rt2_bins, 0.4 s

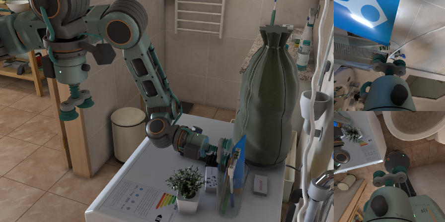R 456 55 369, 0 0 -100, 0 -100 0, 40. L 698 281 185, 99 -13 1, -1 0 100, 40. Camera 781 -335 638, -32 81 -49, 93 37 0

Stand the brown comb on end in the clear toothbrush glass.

0 128 128 128 128 128 128 0 114 131 142 128 128 128 0
